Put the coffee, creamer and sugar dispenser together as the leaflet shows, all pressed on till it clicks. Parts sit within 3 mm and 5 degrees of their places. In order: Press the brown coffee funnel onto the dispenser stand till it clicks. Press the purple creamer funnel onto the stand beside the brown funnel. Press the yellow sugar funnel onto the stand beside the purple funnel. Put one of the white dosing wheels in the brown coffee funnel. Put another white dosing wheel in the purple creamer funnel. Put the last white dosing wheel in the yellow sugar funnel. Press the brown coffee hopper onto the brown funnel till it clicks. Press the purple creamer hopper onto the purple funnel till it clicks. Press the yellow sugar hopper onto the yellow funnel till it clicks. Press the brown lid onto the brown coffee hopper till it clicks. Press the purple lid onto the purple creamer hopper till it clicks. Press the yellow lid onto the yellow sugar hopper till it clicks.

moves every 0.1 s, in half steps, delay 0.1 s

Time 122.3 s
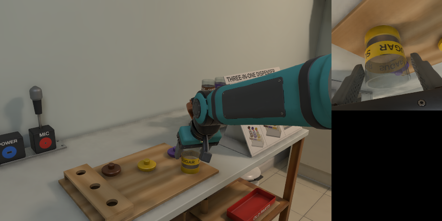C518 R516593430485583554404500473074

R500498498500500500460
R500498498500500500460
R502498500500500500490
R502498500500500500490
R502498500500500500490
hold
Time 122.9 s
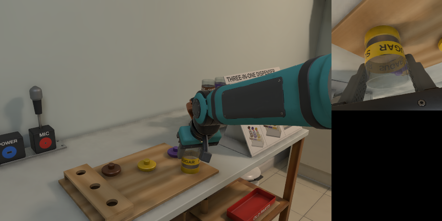C518 R516593430485583554404500473057

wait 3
R500488498
R502478500
R504456506
R509434513
R516406529502502500500
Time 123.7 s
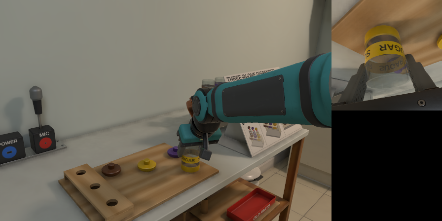C518 R516591430485583554404500473057

R523386543500504500500
R530370556500506500500
R535362566500506500500
R538358573500508500500
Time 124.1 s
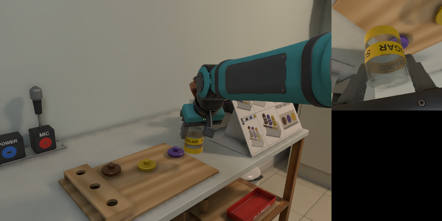C518 R519576436485583554403500474057

R539358577
R542360580502508500500
R543364584502508500500
R546366587502508500500
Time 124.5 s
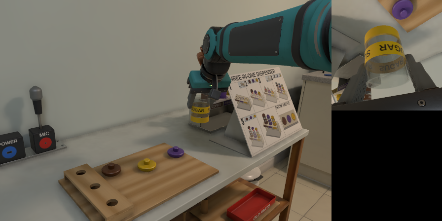C518 R524555447487583554403500478057

R546368591502508500500
R547372596502510500500
R549378600502510500500
R553386607500510500500
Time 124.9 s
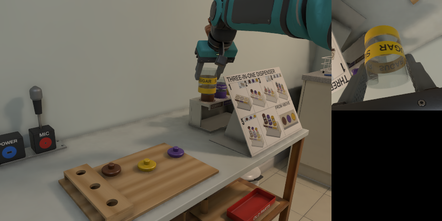C518 R531535461490583555402500482057

R556394612500510500500
R559404619500510500500
R562418626502510500500
R567436633502510500500
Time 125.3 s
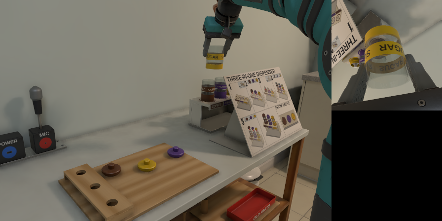C518 R539519477492583555401499487057

R570454638502510500500
R574476641502510500500
R578498639502510500500
R581522636502508499500
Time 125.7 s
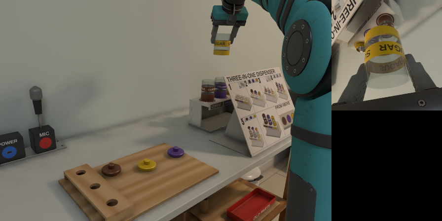C518 R549511498495583556400500492057

R584540630502508499500
R584558624502508499500
R585570617500510500500
R583582610
